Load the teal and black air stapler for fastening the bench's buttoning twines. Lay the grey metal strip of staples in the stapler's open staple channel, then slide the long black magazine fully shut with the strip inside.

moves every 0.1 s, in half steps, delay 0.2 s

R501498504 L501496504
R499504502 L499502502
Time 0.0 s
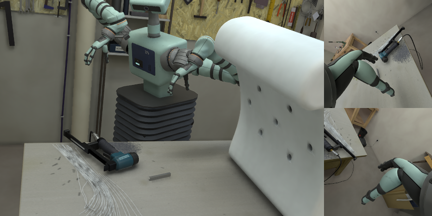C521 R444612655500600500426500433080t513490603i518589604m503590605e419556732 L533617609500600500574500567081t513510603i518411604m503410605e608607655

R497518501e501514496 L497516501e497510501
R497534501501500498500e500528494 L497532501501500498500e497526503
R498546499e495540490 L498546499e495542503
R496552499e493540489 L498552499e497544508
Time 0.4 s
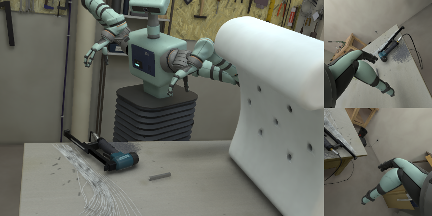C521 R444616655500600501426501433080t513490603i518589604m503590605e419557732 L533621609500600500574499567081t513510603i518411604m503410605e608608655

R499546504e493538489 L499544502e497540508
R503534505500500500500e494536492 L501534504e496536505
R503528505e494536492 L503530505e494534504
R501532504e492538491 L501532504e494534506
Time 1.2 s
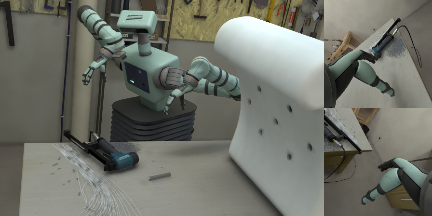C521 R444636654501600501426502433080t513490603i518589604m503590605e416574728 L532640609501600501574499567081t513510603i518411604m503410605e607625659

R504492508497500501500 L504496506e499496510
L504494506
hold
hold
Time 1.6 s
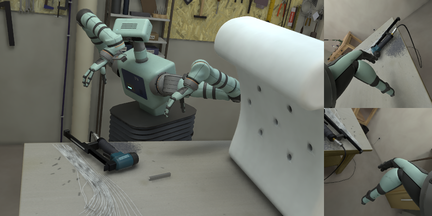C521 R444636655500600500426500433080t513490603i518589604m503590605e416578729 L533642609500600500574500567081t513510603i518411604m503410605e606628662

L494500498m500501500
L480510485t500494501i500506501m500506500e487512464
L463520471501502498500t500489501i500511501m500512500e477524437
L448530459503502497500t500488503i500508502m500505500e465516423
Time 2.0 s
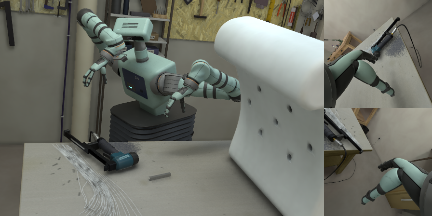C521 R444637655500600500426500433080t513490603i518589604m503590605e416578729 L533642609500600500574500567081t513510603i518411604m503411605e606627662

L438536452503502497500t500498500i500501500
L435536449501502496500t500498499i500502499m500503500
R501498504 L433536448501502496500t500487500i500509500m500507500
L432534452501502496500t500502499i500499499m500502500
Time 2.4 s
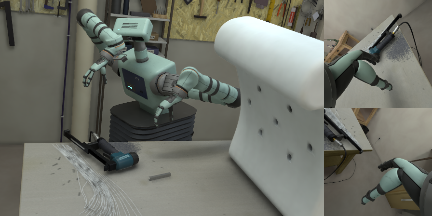C521 R444637654500600500426500433080t513490603i518589604m503590605e416578729 L521650598503600503575496566069t513500605i518420606m503418605e599630647

L428532457501502496500t500498500i500502500m500502500
L420526467501502498500t500505499i500498500m500499500
L413518475501502498500
L409514482501502498500i500499500
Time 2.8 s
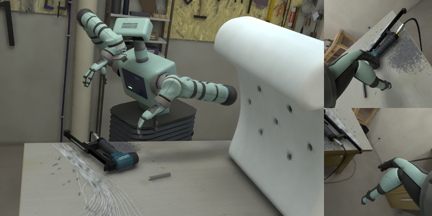C521 R444637655500600500426500433080t513490603i518589604m503590605e416578729 L507657589506600506576492564062t513497605i518423605m504422605e587623634

L406512485501502498500
L405510487501502498500
L409510488501502498500
L422508488501502498500
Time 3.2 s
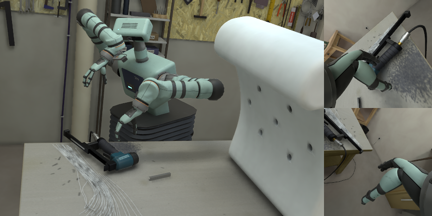C521 R444637655500600500426500433080t513490603i518589604m503590605e416578729 L485662583509599507577488563064t513499604i518423606m504422605e570616623

L439506492503502499500
L467502497
L489498501
hold
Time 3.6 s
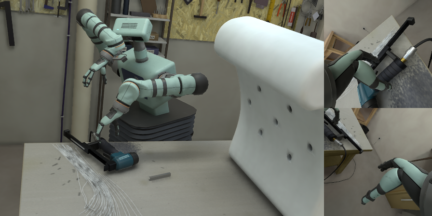C521 R444637655500600500426500433080t513490603i518589604m503590605e416577729 L469664580511599509578485561064t513499604i518423606m504422605e552610618

hold
L501498504
hold
L501504504t500494500i500504500m500505500
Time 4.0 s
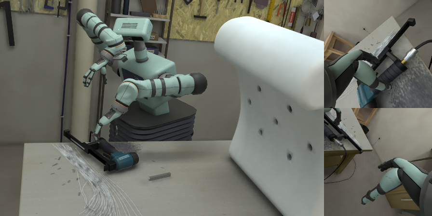C521 R444637655500600500426500433080t513490603i518589604m503590605e416577729 L469664580511599509578486561064t513499604i518423606m504422605e551610618

L503516505
L503528505t500494500i500504500m500505500
L503534505498500499500t500495500i500504500m500505500
L501532504t500495500i500504500m500505500
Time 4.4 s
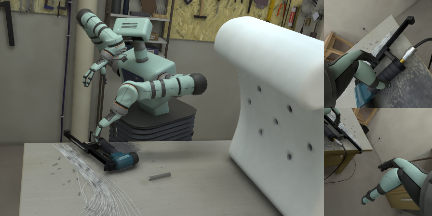C521 R444637655500600500426500433080t513490603i518589604m503590605e416577729 L469668580511599509578486561056t513494604i518426606m504426605e551610617

L501524504t500495500i500504500m500505500
L501514504t500495500i500505500m500505500
Lt500496500i500505500m500505500
Lt500496500i500505500m500505500
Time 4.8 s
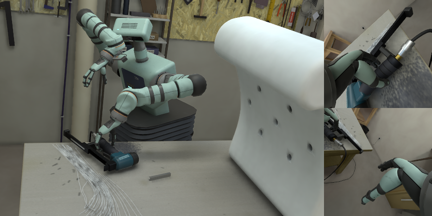C521 R444637655500600500426500433080t513490603i518589604m503590605e416578729 L469675581511599508578486561045t513489604i518431606m504432605e550611617

Lt500496500i500505500m500505500
Lt500496500i500506500m500505500
Lt500501500i500506500m500501500
Lt500499500i500501500
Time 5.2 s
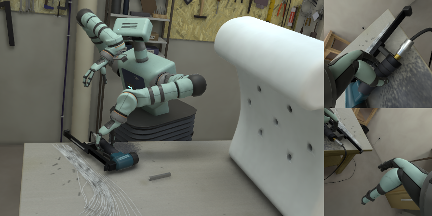C521 R444637655500600500426500433080t513490603i518589604m503590605e416577729 L469675581511599508578486561036t513485604i518436606m504437605e550611617

L501496503t501486497i500508498m500505498
L503496503500506500500t502473492i500515495m500509497
L504496506500514500500t503466488i499521493m500512496e497496501
L508496509499522502500t503468489
L511496512499528502500i499523493m500513496
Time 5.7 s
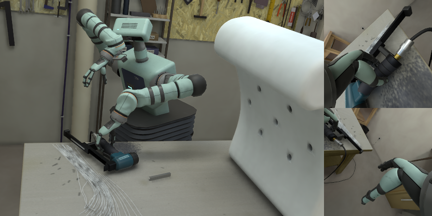C521 R444637655500600500426500433080t513490603i518589604m503590605e416577729 L469675581511599508579486560032t513483604i518439605m504439605e550612617

L513496513500532500500t501468488
L513496513500534500500m501512496
L511496510500534500500
L511496510500534500500
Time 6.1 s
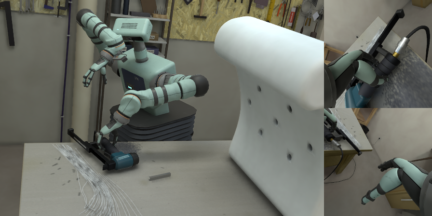C521 R444637655500600500426500433080t513490603i518589604m503590605e416578729 L471675582512599506589487543030t516483604i516439605m503440605e553612617

L513496513500534500500t496468488
L513496513498534499500
L513496513498536499500
L511496512500536500500t493468488i501524492m501510497
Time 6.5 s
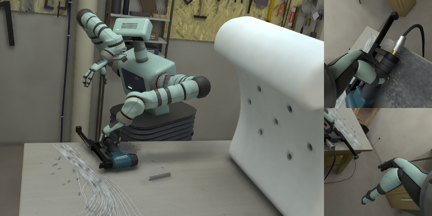C521 R444637655500600500426500433080t513490603i518589604m503590605e416578729 L474675584513599502597487519030t519482604i516439605m503441605e555613618

L511496512501534498500
L511496512501536498500
L511496512500532500500t492468488
L509496511500528500500
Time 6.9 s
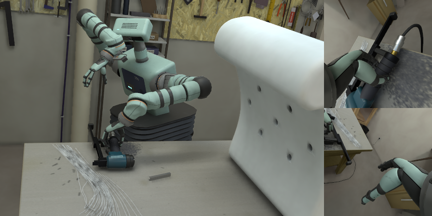C521 R444637655500600500426500433080t513490603i518589604m503590605e416578729 L476675586514599498599486494030t518482604i516439605m503441605e556613618

L506496508500520500500
L503498505t491468487
hold
hold
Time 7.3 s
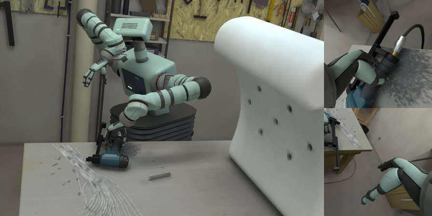C521 R444637655500600500426500433080t513490603i518589604m503590605e416578729 L478675587513599496596486474030t516483604i516439605m503441605e556614617

Lt501468489i500521493m501513496
hold
hold
Lt503468488
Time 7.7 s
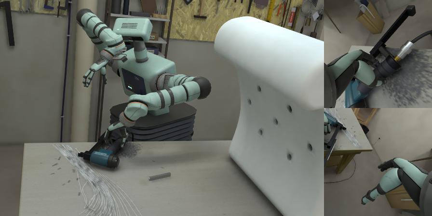C521 R444637655500600500426500433080t513490603i518589604m503590605e416578729 L478675587513599496596486474031t508483604i517440605m504439606e556614617

hold
Lt504467488
hold
hold
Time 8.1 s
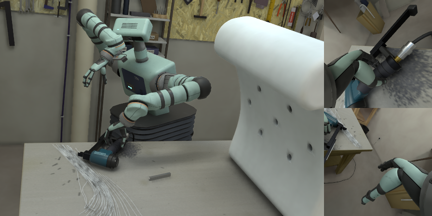C521 R444637655500600500426500433080t513490603i518589604m503590605e416578729 L478675587513599496595486474031t508483604i517441605m504439606e556614617

Lt505467488
hold
Lt506467488m499513495
hold
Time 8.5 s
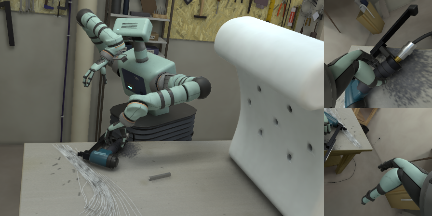C521 R444637655500600500426500433080t513490603i518589604m503590605e416578729 L478675587513599496595486473031t508483604i517441605m504439606e556614617

hold
Lt507467488
L501496503
hold
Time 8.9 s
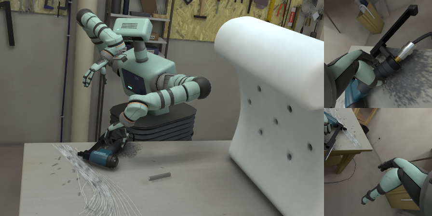C521 R444637655500600500426500433080t513490603i518589604m503590605e416578729 L478675587513599496595486473031t509483604i517441605m503439605e555614617

hold
Lt508467488
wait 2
Lt504481495i500512497m500507498
Lt500498500i500501500m500501500
Lt500501500i500499500m500499500
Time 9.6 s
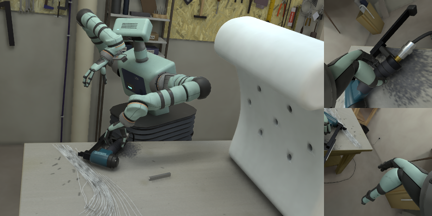C521 R444637655500600500426500433080t513490603i518589604m503590605e416578729 L478675587513599496595486473031t510483604i517441605m503439605e555614617

Lt500501500i500498500m500498500
Lt500501500i500498500m500498500
Lt500502500i500498500m500498500
Lt501507500i500493500m500493500
Lt502505500m500494500
Lt503503500i500496500m500497500
Lt502500500
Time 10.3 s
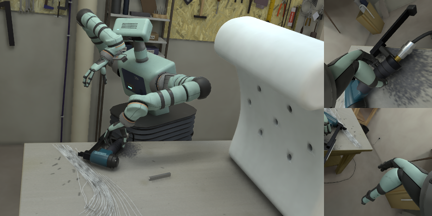C521 R444637655500600500426500433080t513490603i518589604m503590605e416578729 L478675587513599496595486473041t509488604i517436605m503434605e555614617

hold
Lt501499500
L501488503
L501472503500498500500
L505458497500490500500
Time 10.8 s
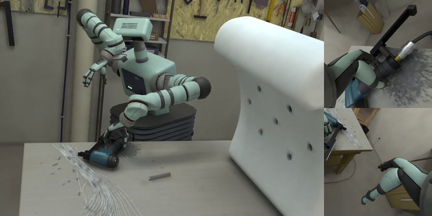C521 R444637655500600500426500433080t513490603i518589604m503590605e416578729 L478675587513599496595486473047t512491604i517432605m503431605e555614617

L514450490498478499500
L525454481498464499500
L535468472498448499500
L539482465498438499500
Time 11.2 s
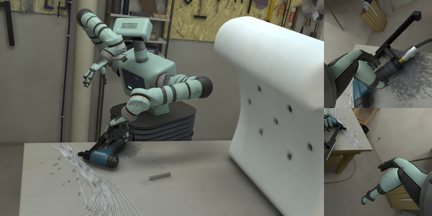C521 R444637655500600500426500433080t513490603i518589604m503590605e416578729 L479669586513599496597486479046t512490604i517432605m503431605e558613619

L542492463496434499500
L544496464496432499500
L544496464496432499500
L543496462496434499500
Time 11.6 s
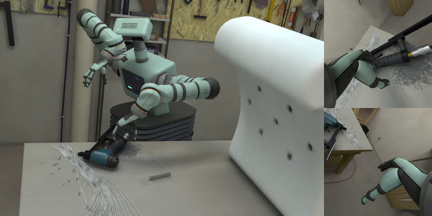C521 R444637655500600500426500433080t513490603i518589604m503590605e416578729 L488664578515599501595486526046t512490604i517432605m503431605e566615621

L542498463497434497500
L544498464497432497500
L542496463497432497500
L542496463499434497500
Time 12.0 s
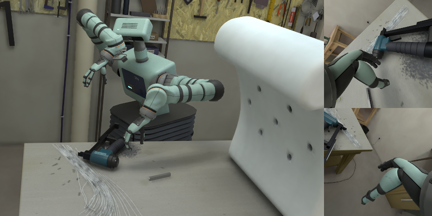C521 R444637655500600500426500433080t513490603i518589604m503590605e416578729 L497664570514599506574486565046t512490604i517432605m503431605e571617623

L544496464499434497500
L544496464499432496500
L544496462499432496500
L544498462499434496500
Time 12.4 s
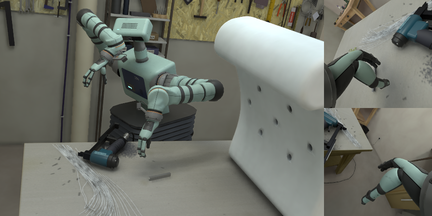C521 R444637655500600500426500433080t513490603i518589604m503590605e416578729 L508664560510599512525486596046t512490604i517432605m503431605e570616622

L542498463499434496500
L538496469499438496500
L532496475499448496500
L523496482501464498500e464498488
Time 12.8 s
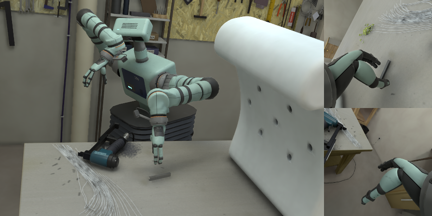C521 R444637655500600500426500433080t513490603i518589604m503590605e416578729 L516664552506598516480485597046t512490604i517432605m503431605e563614620

L510496495501484498500
hold
L501496504498500499500
hold
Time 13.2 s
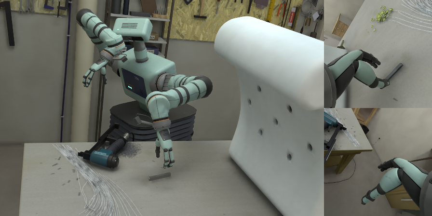C521 R444637655500600500426500433080t513490603i518589604m503590605e416577729 L523664547502598518448485584046t512490604i517432605m503431605e557613618

hold
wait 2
L500492506
hold
hold
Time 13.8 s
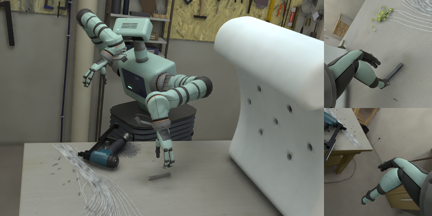C521 R444637655500600500426500433080t513490603i518589604m503590605e416578729 L523664547502598517448486584046t512490604i517432605m503431605e557613618

L501498504t500499500m500501500
L501510503t500494500i500506500m500506500
L501526503t500488500i500512500m500512500
L501538503t500488500i500512500m500512500
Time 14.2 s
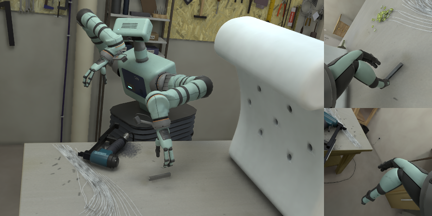C521 R444637655500600500426500433080t513490603i518589604m503590605e416578729 L522664547502598517448486584046t512490604i517432605m503432605e557613618

L501542503t500498500i500502500m500501500
L501538504t501493499i500504499m500502499
L499530504t500498500i500502500m500502500e480496496
L501520504500498500500t500497500
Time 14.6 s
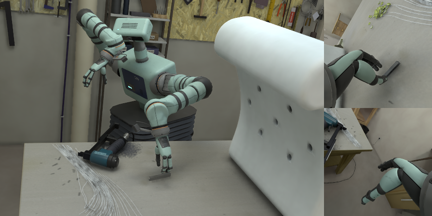C521 R444637655500600500426500433080t513490603i518589604m503590605e416578729 L523671547502598518448486584024t513480604i517443606m503443606e557614618

L501510503t500498500i500503500m500502500
L501504503t500499500i500501500
hold
L501496504
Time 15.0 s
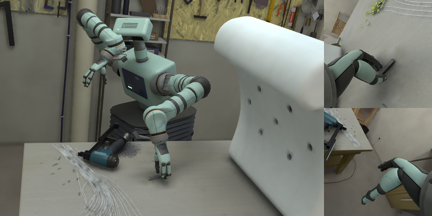C521 R444637655500600500426500433080t513490603i518589604m503590605e416577729 L523679547502598518447486584019t513477604i517445605m503444605e555613617

hold
Lt500498500i500503500m500503500
L499496504t500496500i500505500m500505500
L499496504499502502500i500505500m500505500
Lt500496500i500506500m500505500
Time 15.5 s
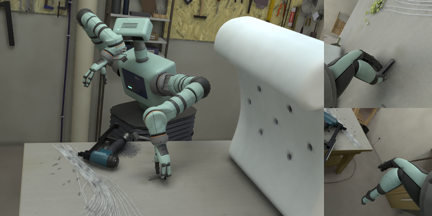C521 R444637655500600500426500433080t513490603i518589604m503590605e416577729 L523679547502598518447486584019t513476604i517445605m503445605e555613617

Lt500496500i500506500m500505500
Li500506500m500505500
Lt500501500i500501499m500505500
Lt500496499i500504498m500501499
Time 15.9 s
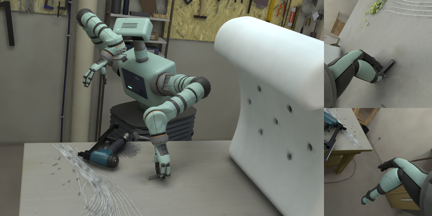C521 R444637655500600500426500433080t513490603i518589604m503590605e416577729 L522679547502598518448486584008t513472604i517452606m503451605e555614617

Lt501490497i500506497m500501498
Lt501484495i499509497m501502498
Li499509497m501503498
Lm500504498
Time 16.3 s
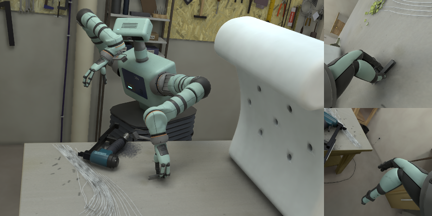C521 R444637655500600500426500433080t513490603i518589604m503590605e416577729 L522679547502598518448486584006t513472605i518454605m503453605e555614617

Li500510496
L501494504500498500500
L507484511500492500500
L514474520500484500500
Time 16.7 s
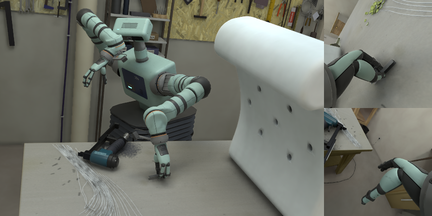C521 R444637655500600500426500433080t513490603i518589604m503590605e416577729 L522679547502598518448486584004t513471604i517454606m503453605e555614617

L524474535500472500500
L535482548500460500500
L541488554500452500500
L542494556501450498500
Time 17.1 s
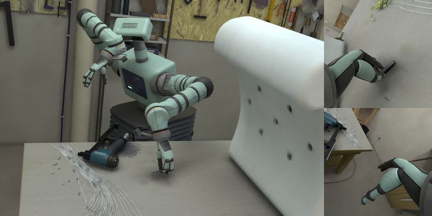C521 R444637655500600500426500433080t513490603i518589604m503590605e416577729 L525676550500598518441486579004t513471604i519455606m503453605e559613619

L540498556501452498500
L537500553501454498500
L528506541502464501500
L518512527502476501500
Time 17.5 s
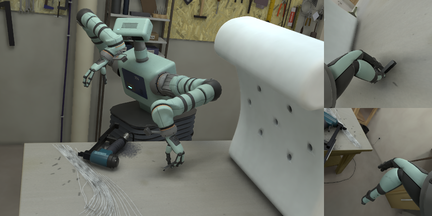C521 R444637655500600500426500433080t513490603i518589604m503590605e416577729 L534675562493599515414486550004t513471604i519455606m503453605e568616622

L510514514503486499500
L504514508501494498500
L501506504500498500500t503486495
hold
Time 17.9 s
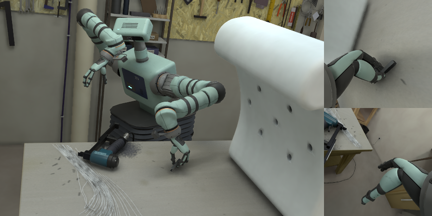C521 R444637655500600500426500433080t513490603i518589604m503590605e416577729 L538678568490598514406486532004t513471604i519455606m503453605e572618623

hold
hold
Lt502490497i499507498m501503499
Lt501496499i499502499m500501500
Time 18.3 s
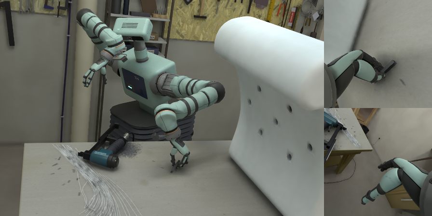C521 R444637655500600500426500433080t513490603i518589604m503590605e416577729 L538679568490598514406486531004t513471604i519455605m503453605e572618623

Lt500501500i500499500m500499500
Lt500501500
Lt500502500i500498500m500498500
Lt500502500i500498500m500497500
Lt500505500i500493500m500494500
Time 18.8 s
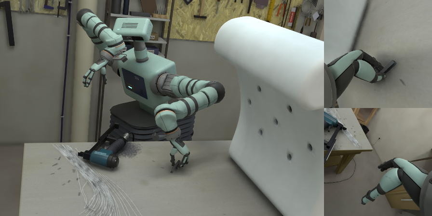C521 R444637655500600500426500433080t513490603i518589604m503590605e416577729 L538679568490598514406486531008t513473605i519453606m503452605e572618623

Lt500507500i500490500m500492500
Lt500504500
Li499495500
hold
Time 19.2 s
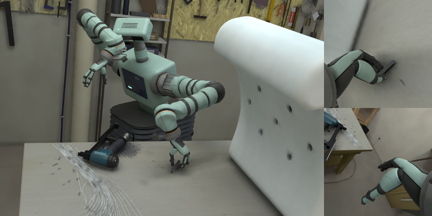C521 R444637655500600500426500433080t513490603i518589604m503590605e416577729 L538679568490598514406486531018t513477605i519447606m503446605e572618623

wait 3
L501494503
L501484503500504500500i500499499
L501472504500512500500
L499468504498524499500
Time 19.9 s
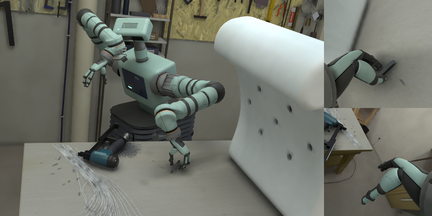C521 R444637655500600500426500433080t513490603i518589604m503590605e416577729 L538679568490598514406486531024t513479605i518442606m503443605e572618623

L497472501498538499500i500500501
L498482499496550499500
L496492499496560499500
L496496499496564499500
